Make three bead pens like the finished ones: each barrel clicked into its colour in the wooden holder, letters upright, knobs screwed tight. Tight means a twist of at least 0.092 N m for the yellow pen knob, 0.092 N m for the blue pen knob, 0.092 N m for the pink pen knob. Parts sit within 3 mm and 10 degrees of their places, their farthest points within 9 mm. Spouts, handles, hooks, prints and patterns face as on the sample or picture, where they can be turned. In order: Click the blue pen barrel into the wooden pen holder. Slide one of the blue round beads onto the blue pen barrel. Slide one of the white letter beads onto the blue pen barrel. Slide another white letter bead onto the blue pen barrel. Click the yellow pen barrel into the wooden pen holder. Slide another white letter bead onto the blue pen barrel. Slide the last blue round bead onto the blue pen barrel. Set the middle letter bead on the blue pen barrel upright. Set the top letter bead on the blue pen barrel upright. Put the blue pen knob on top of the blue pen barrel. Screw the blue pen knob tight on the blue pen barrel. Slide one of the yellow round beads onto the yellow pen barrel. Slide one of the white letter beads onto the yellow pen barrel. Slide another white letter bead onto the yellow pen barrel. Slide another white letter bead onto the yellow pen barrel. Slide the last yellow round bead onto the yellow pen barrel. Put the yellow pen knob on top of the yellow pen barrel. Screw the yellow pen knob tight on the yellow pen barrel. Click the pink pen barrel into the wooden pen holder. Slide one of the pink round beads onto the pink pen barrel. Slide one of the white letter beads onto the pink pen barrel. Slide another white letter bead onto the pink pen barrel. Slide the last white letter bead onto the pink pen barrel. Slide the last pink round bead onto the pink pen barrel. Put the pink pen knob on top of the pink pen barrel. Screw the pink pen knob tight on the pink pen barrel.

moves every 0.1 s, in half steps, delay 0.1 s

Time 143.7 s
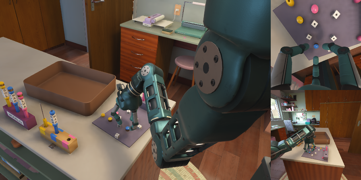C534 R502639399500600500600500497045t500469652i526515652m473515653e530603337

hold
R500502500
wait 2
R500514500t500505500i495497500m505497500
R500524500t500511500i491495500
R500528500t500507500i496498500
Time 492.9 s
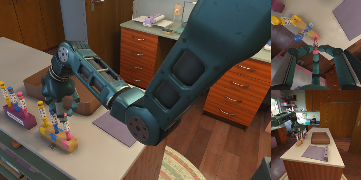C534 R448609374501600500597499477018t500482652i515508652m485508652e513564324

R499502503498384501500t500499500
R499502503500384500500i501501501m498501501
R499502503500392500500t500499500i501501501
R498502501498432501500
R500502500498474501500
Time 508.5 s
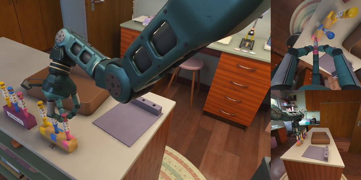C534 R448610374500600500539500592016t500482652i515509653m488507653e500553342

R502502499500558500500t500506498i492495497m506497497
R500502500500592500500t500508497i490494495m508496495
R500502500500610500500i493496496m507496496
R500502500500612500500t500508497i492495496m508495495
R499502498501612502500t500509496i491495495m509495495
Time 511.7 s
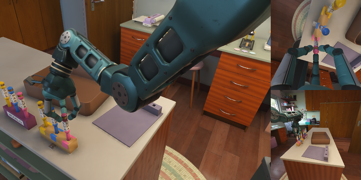C534 R448609374500600501551500586017t500483653i514508653m485508653e502554340

R500506500499468498500t500502499i499500499m505497499
R502504499499494498500t500501499m502499500
R502504499500518500500t500506497i493496496m506497497
R500504500500556500500t500511496i487492494m510494494
R500504500500592500500t500511496
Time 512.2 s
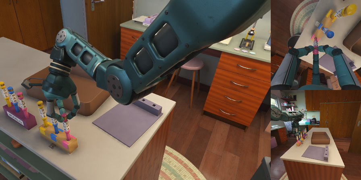C534 R448610374500600500554499584013t500484653i512507652m488507652e502555340

R500504500500610500500t500511495i488493494m511494494
R502504499501614502500t500512494i487492493m512493493
R499504498501614502500t500513494i486491492m513492492
R499504498501612502500t500513493i485491491m514492491
R499502498500612500500i485491491
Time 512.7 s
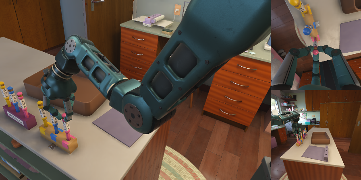C534 R449610374500600500600500498011t500485653i512507652m489507652e512563327

R498502501500604500500i485491491
R496502501501568502500
hold
Rt500511495i488492493m511493494
Rt500510496i490493495m509494495
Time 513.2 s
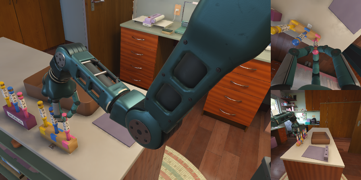C534 R448610374500600500587500450012t500485653i512507652m489507652e513565323

Rt500507497i492495496m507496496
R500500500t500503499i497498499m503498499
Rt500500499i500500499m500500499
R500500500500492500500t500499500i501501500m499500500
R500500500500478500500t500498499i501501499m499501499
R502500499499442498500t500498500i502501500m498501500
R502502499499408498500t500496500i503502500m497502500
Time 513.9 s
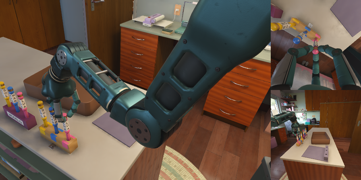C534 R448609374500600500592500461017t500482653i514508653m487508652e513565323

R500502500500390500500t500497500
R499502503500384500500m498501500
R499502503500384500500t500501500i502501500m498501500
R499502503498392501500t500501500
R498502501498430501500
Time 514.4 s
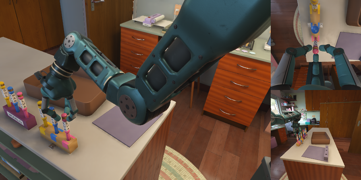C534 R449609374501600500577499564024t500479653i517510653m483510652e506558336

hold
hold
hold
R500502500500466500500t500506500i495497500m504498500
R500504500500436500500
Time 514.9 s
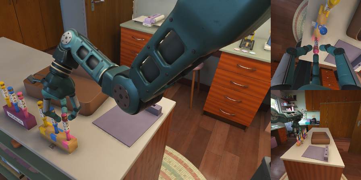C534 R449609374500600500568500574024t500480653i518510653m483510652e505557338

R498504501500442500500t500506500i495497500m504498500
R498506501500468500500t500501499i499499499m504497500
R500504500500494500500m504498500
R502504499500518500500t500504499i496498499m502499499
R502504499500556500500t500509497i490494496m506496496
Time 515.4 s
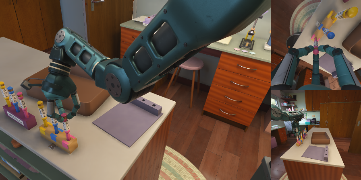C534 R448610374500600500544500590015t500484653i514508653m488507653e501553341

R500504500500592500500t500511496i487492494m509495494
R500504500500610500500t500511494i486492492m511493493
R500502500500614500500t500512494i486492492m513493493
R499502498501612502500t500513494i485491491m514492492
R499502498501612502500t500513494i485491491
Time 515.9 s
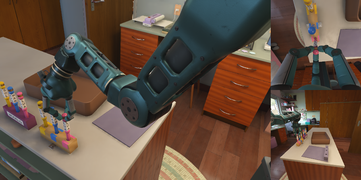C534 R448610374501600500596499528012t500486653i513507652m488507652e509560333

R499502498500612500500i485491491m513492492
R499502498500606500500
R498502501501568502500
R498502501
Rt500511495i488492493m511493494
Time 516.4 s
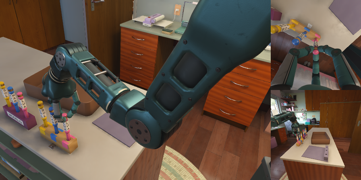C534 R448610374500600500587500450012t500485653i512507652m488507652e513565323

Rt500510495i490493494m508495495
Rt500507497i492495496m506496497
R500500500t500503499i497498499m502499499
R502498499t500499500i501500500m500500499
R502498499500492500500t500499500m499500500
R500500500500478500500t500499499i501501499m499501499
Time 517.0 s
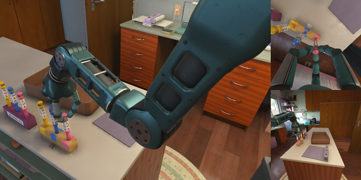C534 R448609374500600500588500452016t500483653i514508653m487508652e513565323

R500502500500442500500t500498499i502501499m498501500
R502502499499408498500t500496499i504502499m496502500
R500502500500390500500i503502500
R499502503500384500500t500498500
R499502503500384500500
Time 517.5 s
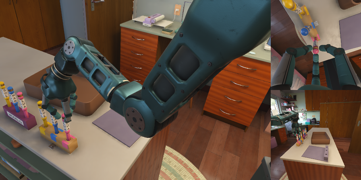C534 R449609373501600500598499518024t500479652i517510652m483510652e512563328

R499502503500392500500
R498502501498432501500
R498502501498474501500
R500502500
hold
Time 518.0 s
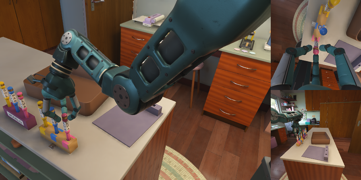C534 R448609374500600500569500572024t500479652i518510652m483510652e505557338

R500502500500496500500t500503500i498499500m501499500
R500502500500466500500t500505500i496498500m503498500
R501502502500438500500t500505500
R498504501500444500500t500505500i496498500m503498500
R500506500500468500500t500503500i496497500m504498500
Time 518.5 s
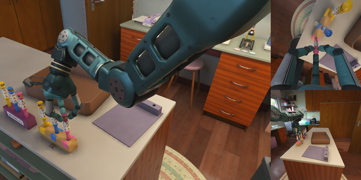C534 R448609374500600500543500590017t500484653i514508653m485508652e501553341

R500506500500494500500t500499500i499500500
R502504499499518498500t500503499i496498498m503498499
R502504499499558498500t500508496i491495494m508495495
R500504500500592500500t500513494i486492492m513493492
R500504500501610502500t500513494i486491492m513492492
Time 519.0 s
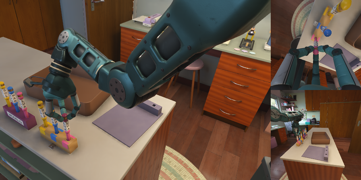C534 R448610374501600500570500572012t500486652i513507652m488507652e505557338

R500502500501612502500t500512494
R501502497500612500500
R499502498500612500500
R499502498500612500500
R497502499503606501500
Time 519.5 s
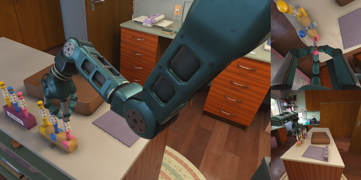C534 R449610374501600500599499488012t500486652i512507652m488507651e512563328

R497500499503568501500
hold
R500502500500504500500t500510495i489493494m510494494
Rt500508496i492494495m508495495
R500500500t500506497i494496497m506496497
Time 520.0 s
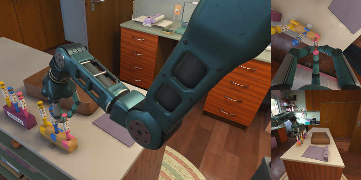C534 R448610374500600500587500450012t500486652i512507652m488507652e513565323

Rt500502499i498498499m502499499
R500498500500498500500t500500499i501500500m499500500
R500498500500492500500t500499500
R500500500500478500500t500499500i501501500m499501500
R502500499500442500500t500498500i502501500m498501500
R502502499499408498500t500497500i502501500m497502500
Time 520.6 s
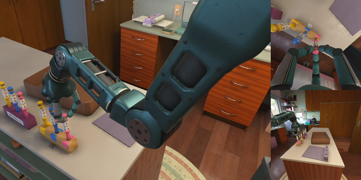C534 R448609374500600500592500461017t500483653i515508652m486508652e513564324

R501502502499390498500i502501499m499501499
R499502503498386501500m499500500
R499502503498384501500t500499500i501501500m499500500
R499502503500392500500m499501501
R498502501500430500500i501501501
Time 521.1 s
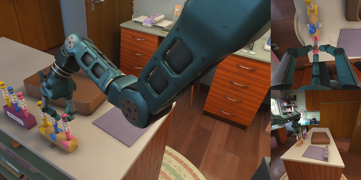C534 R448609374500600500583499556022t500480653i517510652m484509652e506558336

R499502498498472501500
hold
Rm499500500
R501502502500496500500t500503500i498499500m502499500
R501504502500468500500t500505500i496498500m504498500
